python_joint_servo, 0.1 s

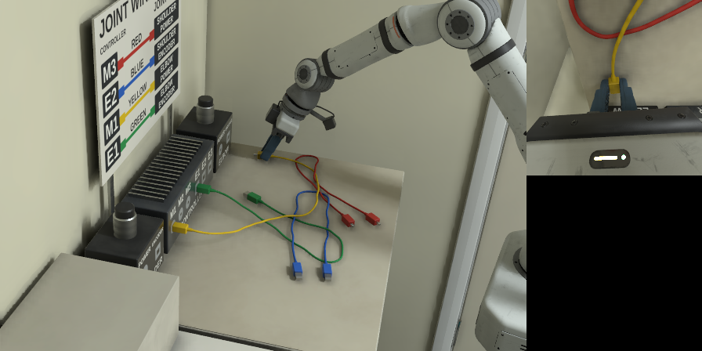R joints 8 38 91 23 31 -46, 729 -48 16, 39 15 -91, -35 94 0, 15. Torso joints 380. Camera 103 1393 868, 35 -79 -50, -90 -43 6
arm.servo_j([0.137, 0.661, 1.590, 0.397, 0.539, -0.802])
arm.gripper.move(0.015)
torso.move(0.380)

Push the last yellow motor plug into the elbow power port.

arm.servo_j([0.129, 0.637, 1.593, 0.374, 0.553, -0.764])
arm.gripper.move(0.000)
